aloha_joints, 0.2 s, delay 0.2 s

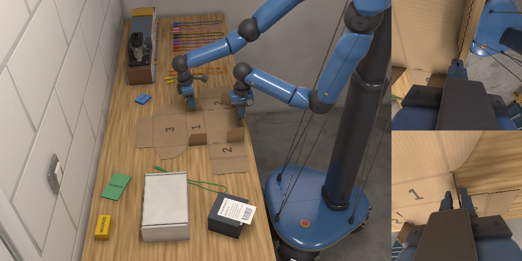R joints -10 45 32 2 -88 9, 618 -119 906, -18 0 -98, 0 -100 0, 23. L joints -30 6 101 0 -107 -60, 416 24 935, 0 0 -100, -100 0 0, 2. Torso joints 795. Base. Camera 650 1352 2056, -2 -75 -67, -100 7 -5
[-0.516, 0.100, 1.763, 0.001, -1.866, -1.049, 0.03, -0.167, 0.790, 0.563, 0.027, -1.531, 0.161, 0.24, 0.795, 0.000, 0.000, 0.000]

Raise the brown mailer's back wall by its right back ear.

[-0.511, 0.102, 1.749, 0.010, -1.864, -1.055, 0.00, -0.167, 0.791, 0.565, 0.027, -1.531, 0.162, 0.18, 0.795, 0.000, 0.000, 0.000]
